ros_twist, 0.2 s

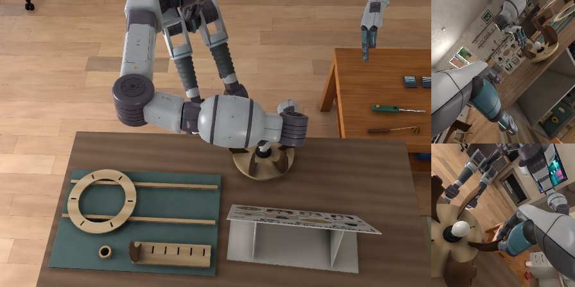R 664 55 194, 5 34 -94, -94 33 7, 0, tips 21 47 153, 34 66 155, 8 66 155. L 501 435 235, 37 -7 -93, -70 63 -32, 83, tips 21 14 152, 22 -125 154, 8 -54 93. Base. Camera 1276 -447 1394, -48 17 -86, 40 91 -4

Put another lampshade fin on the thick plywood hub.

right_twist: {linear: {x: 0.000, y: 0.000, z: -0.023}, angular: {x: 0.00, y: 0.00, z: 0.00}}
right_gripper: {position: 0.000}
right_thumb: {thumb_x: 0.000, thumb_y: 0.000, thumb_z: 0.000}
right_index: {index_x: 0.000, index_y: 0.000, index_z: 0.000}
right_middle: {middle_x: 0.000, middle_y: 0.000, middle_z: 0.000}
left_twist: {linear: {x: 0.000, y: 0.000, z: 0.000}, angular: {x: 0.00, y: 0.00, z: 0.00}}
left_gripper: {position: 0.083}
left_thumb: {thumb_x: 0.000, thumb_y: 0.000, thumb_z: 0.000}
left_index: {index_x: 0.000, index_y: 0.000, index_z: 0.000}
left_middle: {middle_x: 0.000, middle_y: 0.000, middle_z: 0.000}
cmd_vel: {linear: {x: 0.000, y: 0.000}, angular: {z: 0.00}}
